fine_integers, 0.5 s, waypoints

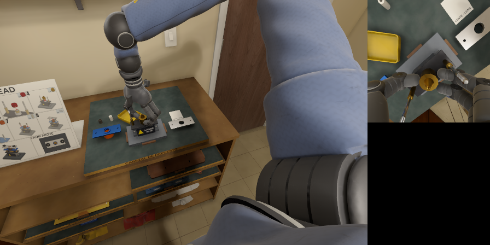R 640 -197 104, 0 0 -100, -87 -49 0, 31, tips 0 -28 159, 15 25 160, -15 26 160. Base. Camera 123 -52 588, 58 -41 -70, -57 -82 0
63959,-19737,10357,27065,-15856,1,3114,0,-2808,15854,1517,2511,16000,-1517,2601,15990,0,0,0

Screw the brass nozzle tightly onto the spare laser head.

63993,-19806,10331,25150,-18750,19,1163,0,-2355,15697,1517,1901,15888,-1517,2018,15874,0,3,-1
